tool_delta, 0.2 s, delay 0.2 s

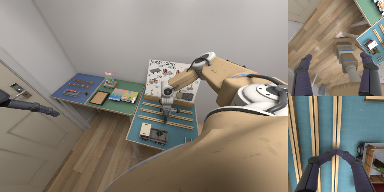R 167 667 356, 13 99 -3, -25 0 -97, 0, tips 0 -7 145, 0 7 146. L -343 262 118, 0 100 0, 81 0 59, 126, tips 0 75 146, 0 -74 147. Base. Head -36 48. Camera 1568, 0 75 67, 100 0 0

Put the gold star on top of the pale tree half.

R498537443500500499500t500511495i500483491 L500500500500500500500 B500500500 E500500
